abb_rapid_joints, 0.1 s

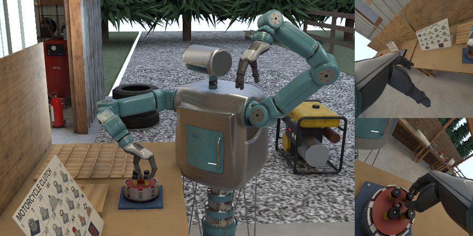R joints 92 33 -84 92 117 -64 -53, 465 -45 109, -1 9 -100, -26 96 9, 26, tips 15 26 124, 24 67 126, 7 67 125. L joints 22 130 42 101 -52 93 -145, 325 306 496, 0 0 -100, -100 0 0, 96, tips 15 12 123, 21 -106 124, 4 -106 125. Torso joints 274. Base. Camera 1563 1000 776, -75 -60 -28, -63 78 0
T_ROB_R: MoveAbsJ [92.1,33.2,-84.0,92.5,116.7,-64.3,-53.3], vmax, fine, tool0;
T_ROB_R: g_MoveTo 26.3;
T_ROB_R: Set_thumb [15.4,25.9,124.0];
T_ROB_R: Set_index [23.7,67.2,125.5];
T_ROB_R: Set_middle [6.6,67.3,124.9];
T_ROB_L: MoveAbsJ [22.0,129.8,42.0,101.0,-52.4,93.3,-145.3], vmax, fine, tool0;
T_ROB_L: g_MoveTo 96.0;
T_ROB_L: Set_thumb [15.2,12.0,123.1];
T_ROB_L: Set_index [21.2,-105.6,124.2];
T_ROB_L: Set_middle [4.1,-106.2,125.3];
Set_torso [274.3];
Set_base [0.0,0.0,0.0];

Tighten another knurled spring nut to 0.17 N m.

T_ROB_R: MoveAbsJ [93.4,33.2,-83.0,92.6,117.3,-65.7,-52.2], vmax, fine, tool0;
T_ROB_R: g_MoveTo 26.6;
T_ROB_R: Set_thumb [15.3,25.9,124.0];
T_ROB_R: Set_index [23.7,67.1,125.6];
T_ROB_R: Set_middle [6.7,67.2,125.0];
Set_base [-0.1,-0.1,0.0];
